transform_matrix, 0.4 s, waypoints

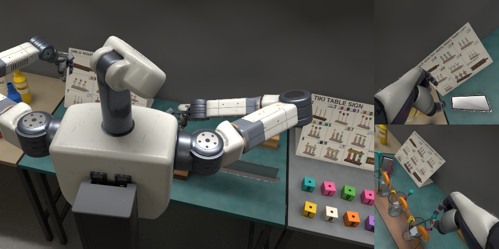R 457 -142 251, 2 10 -99, 96 29 5, 2, tips 16 34 124, 16 58 126, 6 45 64, -10 42 57, -22 42 52. L 622 361 313, 0 0 -100, -99 17 0, 27, tips 15 -18 124, 15 -76 126, 7 -44 74, -10 -40 66, -21 -39 59. Base. Camera -561 -174 1281, 71 1 -71, 8 -99 7
right matrix: -0.289 0.957 0.020 0.457 0.953 0.286 0.103 -0.142 0.093 0.049 -0.994 0.251; gripper: 0.002; thumb: 0.016 0.034 0.124; index: 0.016 0.058 0.126; middle: 0.006 0.045 0.064; ring: -0.010 0.042 0.057; little: -0.022 0.042 0.052
left matrix: -0.166 -0.986 0.000 0.622 -0.986 0.166 -0.004 0.361 0.004 -0.001 -1.000 0.313; gripper: 0.027; thumb: 0.015 -0.018 0.124; index: 0.015 -0.076 0.126; middle: 0.007 -0.044 0.074; ring: -0.010 -0.040 0.066; little: -0.021 -0.039 0.059
base: 0.000 0.000 0.000

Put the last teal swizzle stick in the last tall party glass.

right gripper: 0.008; thumb: 0.016 0.029 0.124; index: 0.015 0.063 0.126; ring: -0.011 0.042 0.058
left thumb: 0.015 -0.017 0.124; middle: 0.007 -0.044 0.073
